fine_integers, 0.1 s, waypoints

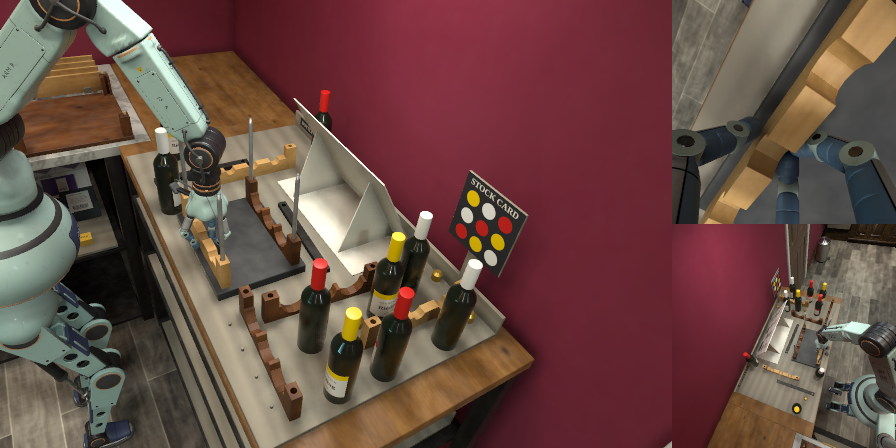R 361 -236 60, -4 0 -100, 100 5 -4, 21, tips 0 -29 147, 6 10 143, -10 10 142. Base. Camera 112 -1079 868, 45 61 -65, 85 -51 11
36119,-23602,5972,-21395,-22606,477,2057,0,-2917,14652,563,1035,14317,-963,1003,14200,0,0,0

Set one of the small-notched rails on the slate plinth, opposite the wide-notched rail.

36119,-23602,7472,-21396,-22604,479,6969,0,-4764,14659,3439,2233,14644,-3512,2145,14633,32,28,-5
